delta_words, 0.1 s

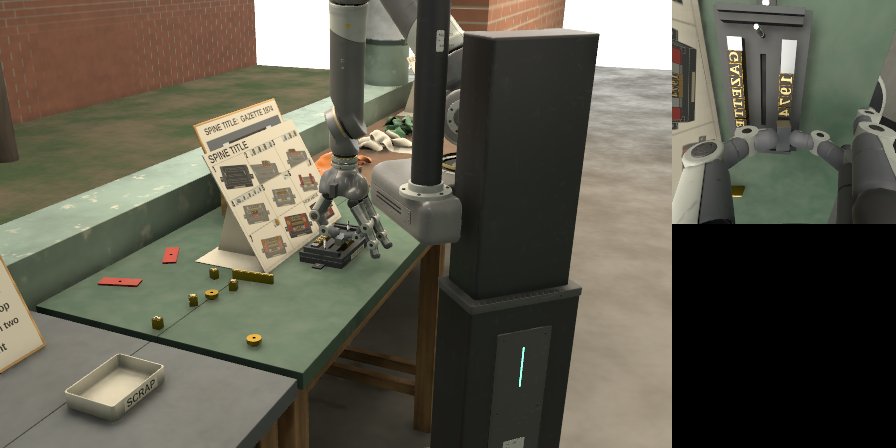R 13 607 1529, -3 100 2, 91 4 -40, 12, tips 0 -19 157, 30 103 174, 0 16 160, -30 96 176. Base. Camera 1462, 0 35 94, 100 0 0

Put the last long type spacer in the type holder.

R down 6 cw 1 close 12t500505498i500506496m500490495r500500500 B500500500
